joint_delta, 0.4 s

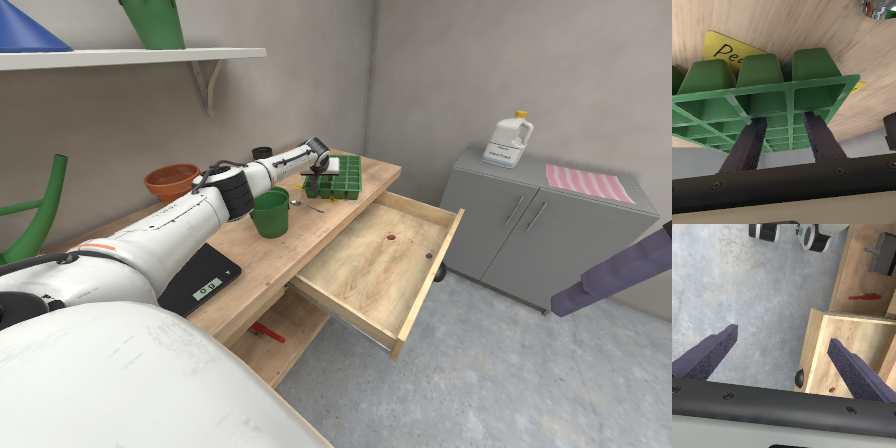R joints 102 45 -73 108 -68 100 -111, 400 -145 384, 0 20 -98, 0 98 20, 128. L joints 77 36 -74 34 47 -49 44, 754 553 207, 59 41 -70, -57 82 0, 50. Torso joints 364. Head 35 39. Camera 140 50 623, 63 45 -63, 58 -81 0

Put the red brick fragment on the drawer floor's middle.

R500500500501500500500500 L505514502525498485504503
